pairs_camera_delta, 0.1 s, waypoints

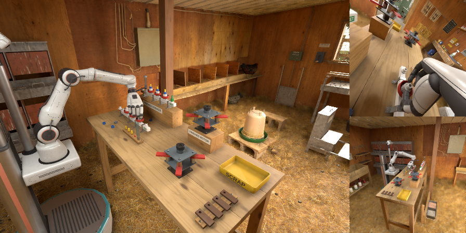R -262 13 1367, 2 93 37, 36 34 -87, 17, tips 24 40 155, 24 94 157, 9 61 105, -14 58 93, -31 56 84. Base. Camera 1522, 0 -91 -41

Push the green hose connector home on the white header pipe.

position x=-1 y=-25 z=-7 rotation rx=+0.1 ry=+0.0 rz=-0.1 grip=+5 thumb thumb_x=+0 thumb_y=-4 thumb_z=+0 index index_x=+0 index_y=+4 index_z=-1 middle middle_x=+0 middle_y=+0 middle_z=+0 ring ring_x=+0 ring_y=+0 ring_z=+0 little little_x=+0 little_y=+0 little_z=+0 | base forward=+0 left=+0 turn_left=+0.0
